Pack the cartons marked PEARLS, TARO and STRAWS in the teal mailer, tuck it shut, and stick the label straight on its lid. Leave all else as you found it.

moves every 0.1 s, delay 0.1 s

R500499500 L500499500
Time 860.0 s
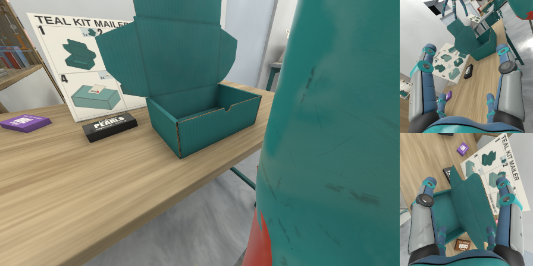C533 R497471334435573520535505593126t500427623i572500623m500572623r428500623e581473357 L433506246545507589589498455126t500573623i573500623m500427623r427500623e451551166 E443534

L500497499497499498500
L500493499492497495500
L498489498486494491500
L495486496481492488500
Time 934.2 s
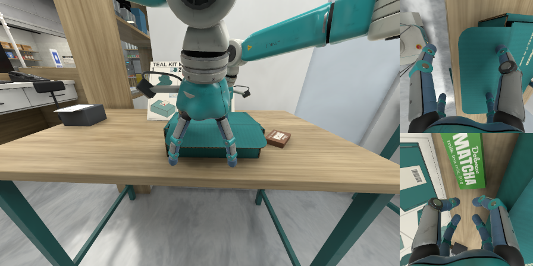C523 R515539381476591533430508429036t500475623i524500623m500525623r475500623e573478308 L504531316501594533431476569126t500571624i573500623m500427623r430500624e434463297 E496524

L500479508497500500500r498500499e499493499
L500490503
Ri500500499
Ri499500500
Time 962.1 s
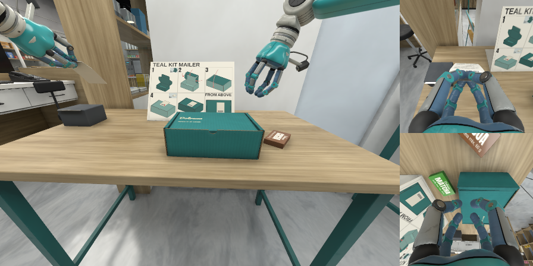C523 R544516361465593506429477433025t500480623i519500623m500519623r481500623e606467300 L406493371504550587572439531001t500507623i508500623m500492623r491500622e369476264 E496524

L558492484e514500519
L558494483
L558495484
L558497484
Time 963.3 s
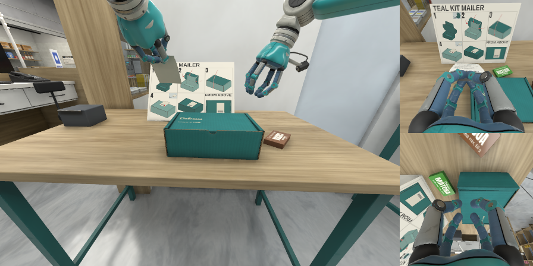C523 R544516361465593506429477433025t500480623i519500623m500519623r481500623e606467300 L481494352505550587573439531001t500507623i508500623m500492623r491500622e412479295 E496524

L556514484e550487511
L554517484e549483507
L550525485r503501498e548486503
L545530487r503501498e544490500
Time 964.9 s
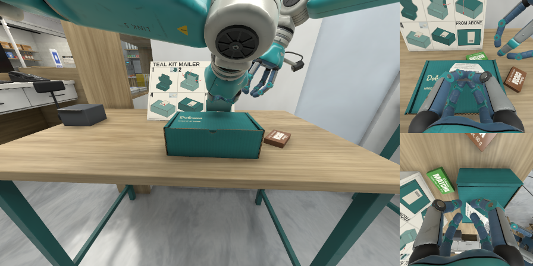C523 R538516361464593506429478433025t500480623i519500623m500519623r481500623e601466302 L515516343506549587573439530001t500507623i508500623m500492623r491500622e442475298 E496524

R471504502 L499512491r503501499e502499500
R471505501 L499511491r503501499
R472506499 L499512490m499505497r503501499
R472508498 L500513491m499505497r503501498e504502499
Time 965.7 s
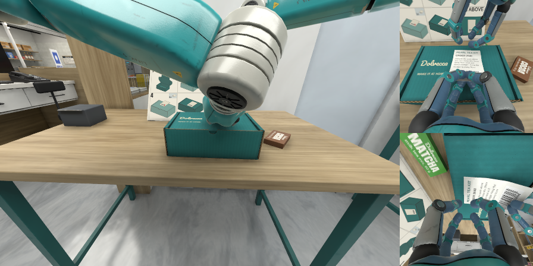C523 R516523361465593506429477433025t500480623i519500623m500519623r481500623e586469307 L515528338506549587573439530001t500507623i508500623m500492623r491500622e445475297 E496524

Lm499505498r503501499
L500499499m499505498r503501499
R500499499 Lm499505497r503501498
R500500498 Lm499505497r503501498
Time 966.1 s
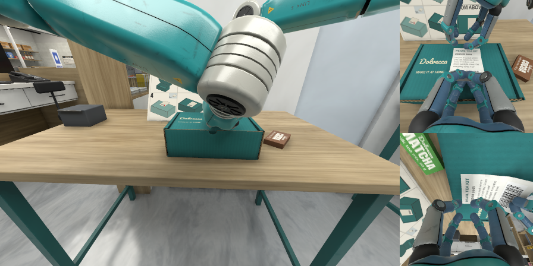C523 R514525361464593506429477433025t500480623i519500623m500519623r481500623e585470307 L515529338506549587573439530001t500507623i508500623m500492623r491500622e445476297 E496524

R500506495 Lm499505497r503501498
R501513493 Lm499505498r503501499
R501513494 Lm499505498r503501499
R500509497 Lm499505498r503501499
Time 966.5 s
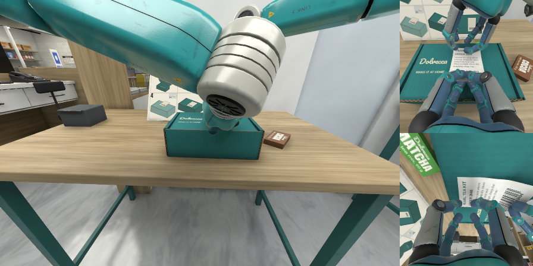C523 R514529359464593506429477433025t500480623i519500623m500519623r481500623e586472307 L515529338506549587573439530001t500507623i508500623m500492623r491500622e445476297 E496524

R500506499 Lm499505497r503501498
R500505500 Lm499505497r503501498
R500505499 Lm499505497r503501498
Rt500498501 Lm499505497r503501499
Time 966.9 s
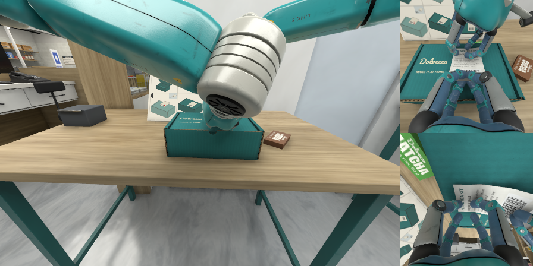C523 R514531359464593507429478433024t500482622i518500622m500519623r481500623e586473307 L515529338506549587573439530002t500507623i508500623m500492623r491500622e445476297 E496524

R499504499i502500501 Lm499505497r503501499
Rt500497501 Lm499505497r502501499
Ri503500501 Li496500498m499504498r502501499
Rt500496502 Lt500499500i499500500m500501500r501500500
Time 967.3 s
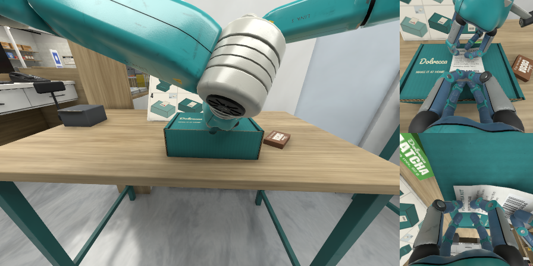C523 R514531359464593507429478433023t500482622i518500622m500519623r481500623e586473307 L515529338506549587573439530002t500507623i508500623m500492623r491500622e445476297 E496524

Ri504500502 Lt500501500i501500500m500499500r499500500
Lt500502500i502500500m500498500r498500500
Rt500495502 Lt500504500i503500500m500496500r496500500
Lt500505500i504500500m500495500r495500500
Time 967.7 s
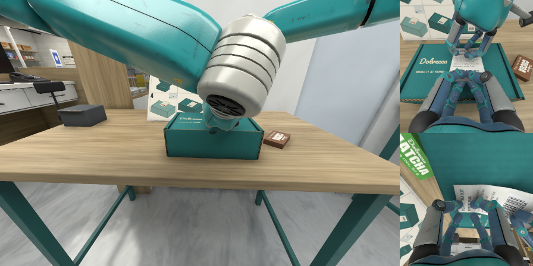C523 R514531359464593507429478433024t500482622i518500622m500519623r481500623e586473307 L515529338506549587573439530004t500509623i509500623m500491623r490500622e445476297 E496524

Rt500494503i505500502 Lt500506500i506500500m500492500r494500500
Lm500492501r497500501
Lm500492501
Rt500494503i505500502 Lm500493501
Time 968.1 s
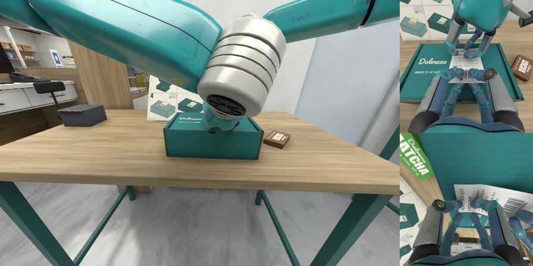C523 R514531359464593507429478433024t500482623i519500623m500519623r481500623e586473307 L515529338506549587573439530014t500515623i514500623m500487622r485500622e445476297 E496524

Lm500493501
hold
Rt500493502i505500502
Lm500497501
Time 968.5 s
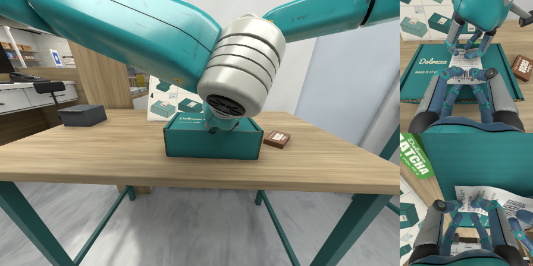C523 R514531359464593507429478433024t500482623i519500623m500519623r481500623e586473307 L515529338506549587573439530019t500515623i515500623m500483623r484500624e445476297 E496524

Lm500501501
Lm500503500r501500499
Lm500504500
Rt500492502i506500502
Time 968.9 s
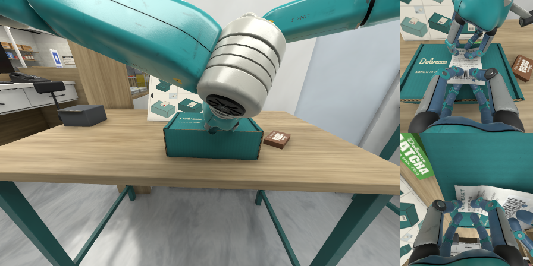C523 R514531359464593507429478433024t500481623i519500623m500519623r481500623e586473307 L515529338506549587573439530020t500515623i516500623m500482624r484500623e445476297 E496524

Rt500492503 L501499500
Ri506500503
hold
L500499500
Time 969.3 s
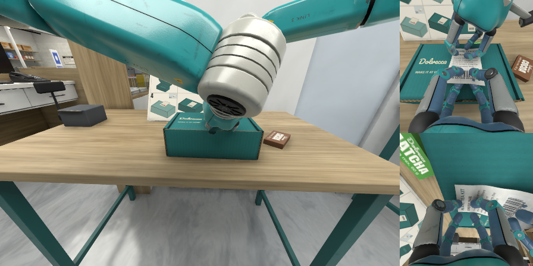C523 R514531359464593507429478433025t500481623i519500623m500519623r481500623e586473307 L515529338506549587573439530018t500515623i516500623m500484624r485500623e445476297 E496524

hold
Rt500492503 L500499499
L500498498
Ri507500502 L500498495
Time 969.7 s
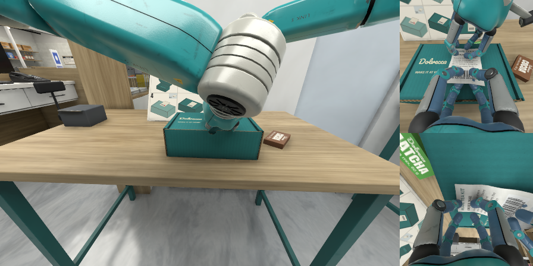C523 R514531359464593507429478433025t500481623i519500623m500519623r481500623e586473307 L515529338506549587573439530018t500515623i516500623m500484624r485500623e445476297 E496524

L500497492
L500498488r501500499
L500498484e502495500
Rt500492502 L501498481e507489499
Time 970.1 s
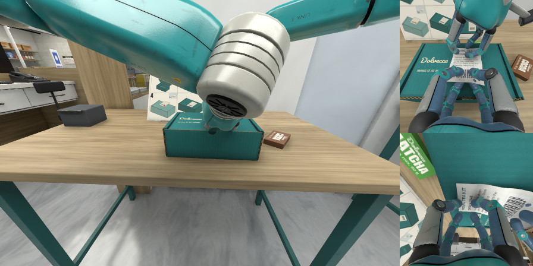C523 R513531358464593506429478433026t500480624i521500623m500519623r481500623e586473307 L514529335505549587573439530018t500515623i516500623m500484624r483500624e445475297 E496524

Rt500494502 L501497479e507488499
R502502500i504500502 L500494478e506488499
R502495500 L499493476499500500500r502500498e508484498
R501489496t500495501i502500501e501497501 L498488475e511476496
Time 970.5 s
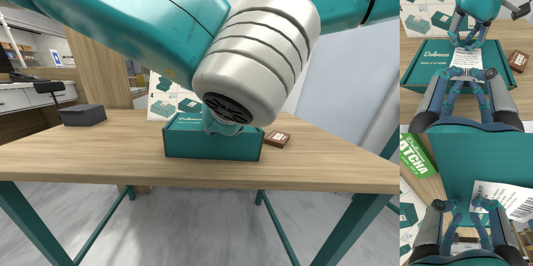C523 R514530358464593506429478433027t500478624i522500624m500519623r481500623e586472307 L514527326506549587573439530018t500515623i516500623m500484624r484500623e448469297 E496524

R500485488499500500500t500499500i499500500e506494499 L498485474e512473495
R499489479498500500500t500505498i496500498e510493498 L490485483496496498500e499480498
R498495473497500500500 L476488501490491495500r500500501
R497502474497500500500t500504499i497500499 L462487511485487492500r499500501
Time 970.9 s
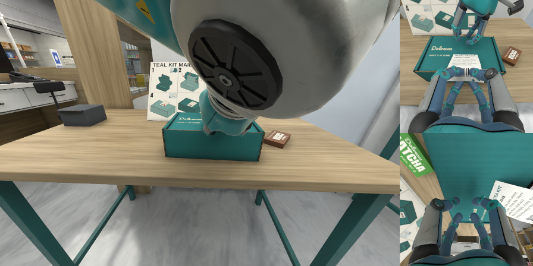C523 R513526352465593504429476433028t500477624i522500624m500519623r481500623e590470306 L511522318503553585570438536018t500515623i516500623m500484624r486500622e446461296 E496524

R498507479497500501500 L453483510482484491500r499500501
R500510485497500501500 L448479505481483489500
R500511492 L445477500482484488500
R499510497 L443476498484485488500e434490484
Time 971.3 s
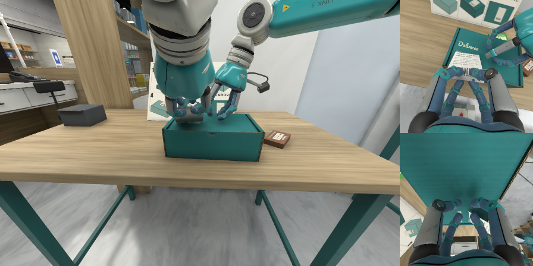C523 R513529344464593501430473434026t500480624i520500623m500519623r481500623e593471305 L493516322495571570552442562018t500515623i516500623m500484624r485500623e427458296 E496524

R499506499499499500500 L443477496486486488500r499500501e435495478
R500506498 L443481496487487488500
R499506497500500499500 L441485498488488489500
R499506497502500499500 L440487500490488489500
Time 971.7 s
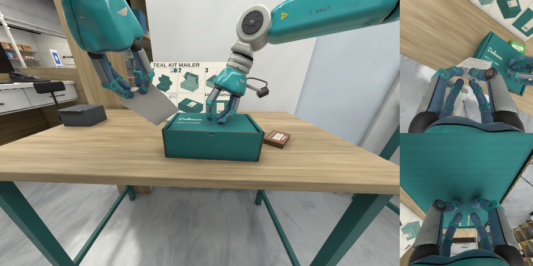C523 R513531344464593500430473434023t500483622i519500623m500519623r481500623e593472305 L464507320498587550523452585018t500515623i516500623m500484624r484500624e391456283 E496524

R500505497505500500500t500496502 L440490500492488489500
R500505497507500500500 L446493500494490491500
R500505497508500499500t500496502 L458495500496492493500r501500499
R500505498506500499500t500496502i502500501 L475497500498495496500
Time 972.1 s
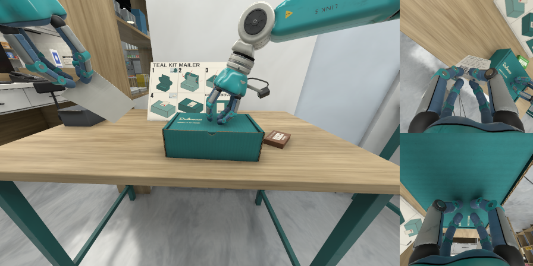C523 R513531344465593509429480432024t500482622i518500622m500519623r481500623e595471305 L440503320504592540502460592018t500515623i516500623m500484624r484500624e372457265 E496524

Rt500495502 L489498500
Ri504500502
hold
Rt500495502i505500502
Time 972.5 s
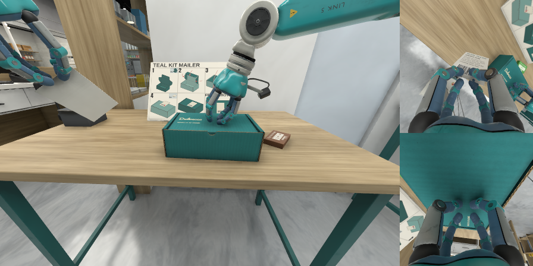C523 R513532344465593513429483431024t500482623i517500622m500519623r481500623e595470305 L436503319505592539499461592018t500515623i516500623m500484624r485500623e370457263 E496524

hold
Rt500494502i506500503
hold
Ri507500503
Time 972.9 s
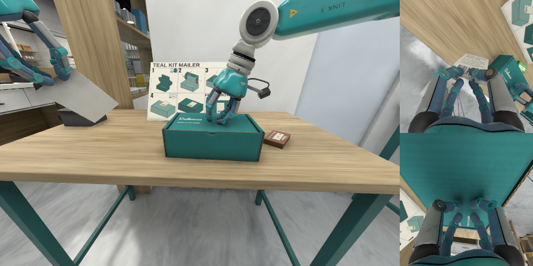C523 R513532344465593512429483431024t500482623i517500622m500519623r481500623e595470305 L436503319505592539499461592018t500515623i516500623m500484624r485500623e370457263 E496524

hold
Rt500493502
Ri508500503 Lr499500501
Rt500493503i509500504
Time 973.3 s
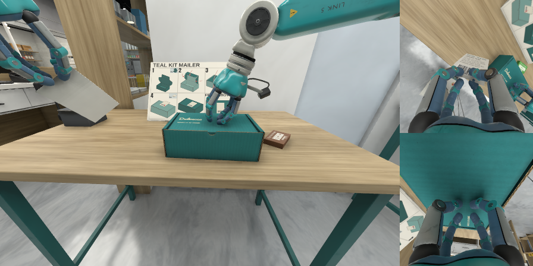C523 R513532344465593512429483431024t500481623i517500622m500519623r481500623e595470305 L436503319505592539499461592018t500515623i516500623m500484624r485500623e370457263 E496524

hold
hold
Ri510500504
hold
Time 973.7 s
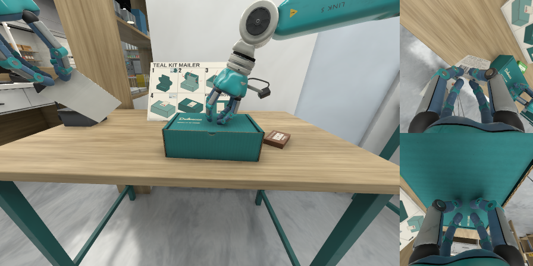C523 R513531344465593512429483431025t500481623i518500622m500519623r481500623e595470305 L436503319505592539499461592018t500515623i516500623m500484624r484500624e370457263 E496524

Rt500493502i511500504 Lr501500499
hold
Ri512500504 Le499509502
Le498518504
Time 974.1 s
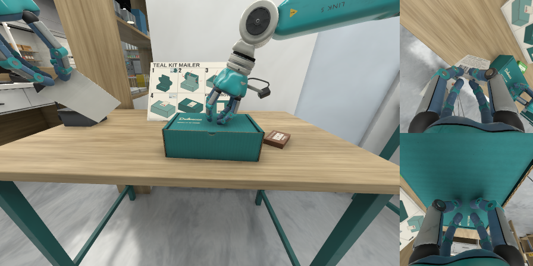C523 R513531344465593513429483431026t500480623i518500623m500519623r481500623e595470305 L436503319505592539499461592018t500515623i516500623m500484624r485500623e370458263 E496524

Le499523506
Ri513500504 Le500522506
Le502522507
R501505499 L502499500e503522507
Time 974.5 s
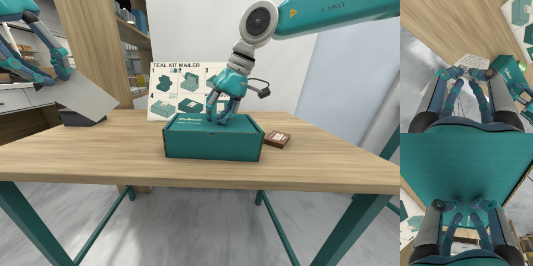C523 R513532344465593513429483431026t500479623i518500623m500519623r481500623e595470305 L436503319505592539499461592018t500515623i516500623m500484624r485500623e370468266 E496524

R501499499i513500504 L508497500503501503500e507513511
R501491499i514500504 L516495500506503506500
R501481499t500497501 L527492502509505509500
R502472499t500504499i504500501 L534492504510506511500
